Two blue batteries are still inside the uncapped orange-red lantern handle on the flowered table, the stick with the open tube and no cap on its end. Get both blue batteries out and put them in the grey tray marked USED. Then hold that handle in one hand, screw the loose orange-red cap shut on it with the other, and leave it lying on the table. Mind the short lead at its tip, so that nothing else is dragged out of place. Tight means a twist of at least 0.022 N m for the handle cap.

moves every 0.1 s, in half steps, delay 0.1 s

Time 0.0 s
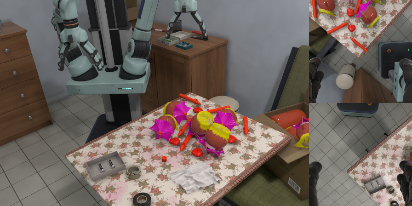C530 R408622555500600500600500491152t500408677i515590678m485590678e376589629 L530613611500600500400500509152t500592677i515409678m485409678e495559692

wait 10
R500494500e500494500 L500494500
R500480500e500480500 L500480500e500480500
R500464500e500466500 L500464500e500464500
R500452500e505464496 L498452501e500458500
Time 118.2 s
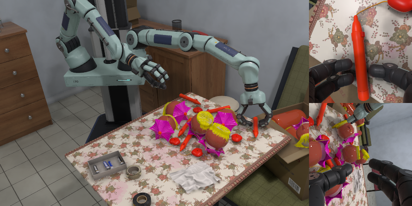C530 R498652561574540446513413453031t500472677i515526678m485526678e393569643 L604708542513596475406520529030t500528658i515475660m485475660e536627623

Lt500502500
hold
L500494500
L500486500t500500501
L504470499t500498500
L506456498499500498500t500498500
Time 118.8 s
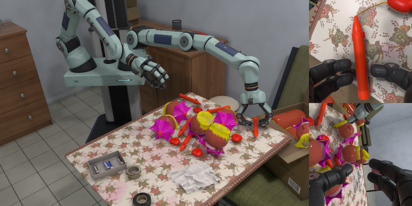C530 R498652561574540446513413453031t500472677i515526678m485526678e393569643 L605706542512596475406519529031t500529659i515475660m485475660e536626623

L509442498497500497500t500498500
L513430497495500494500
L513424500492500494500
L508420504492500494500
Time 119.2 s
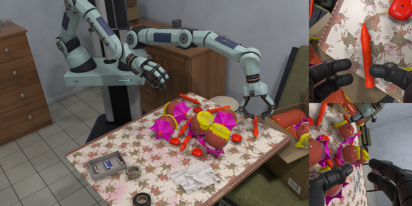C530 R498652561574540446513413453031t500472677i515526678m485526678e393569643 L607693541516595473407523528029t500527659i515475660m485475660e536617625

L496416514499500498500
L483416520503500503500
L474422525507500505500
L470430527508500506500e493456516
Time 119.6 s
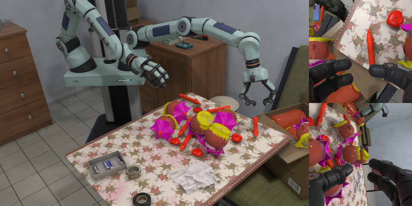C530 R498652561574540446513413453031t500472677i515526678m485526678e393569643 L606675544516594471407524528029t500527659i515475660m485475660e534603629

L475446520505500506500
L486466514504500505500
L492484506
hold
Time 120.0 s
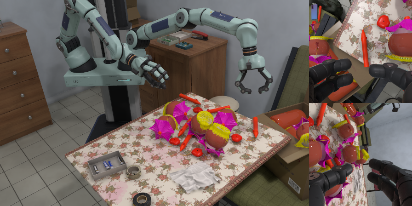C530 R498652561574540446513413453031t500472677i515526678m485526678e393569643 L601665548513596475406520529029t500527659i515475660m485475660e533598632

L498500501501500502500
hold
hold
hold
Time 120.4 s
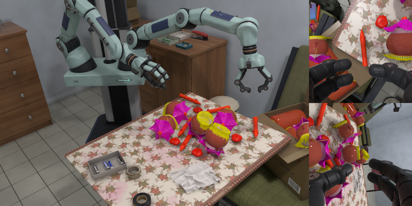C530 R498652561574540446513413453031t500472677i515526678m485526678e393569643 L601665548512596475406519529029t500527659i515475660m485475660e533599631

hold
hold
hold
hold
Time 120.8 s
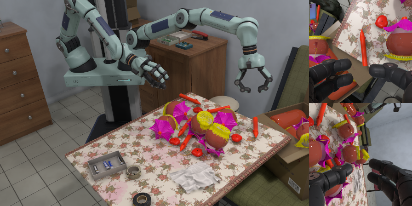C530 R498652561574540446513413453031t500472677i515526678m485526678e393569643 L601665548512596475406519529029t500527659i515475660m485475660e533599631

hold
hold
hold
hold
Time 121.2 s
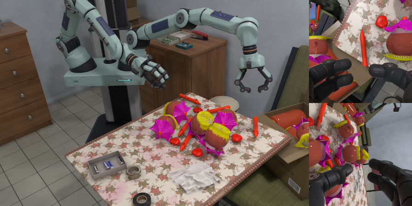C530 R498652561574540446513413453031t500472677i515526678m485526678e393569643 L601665548512596475406520529029t500527659i515475660m485475660e533599631

done
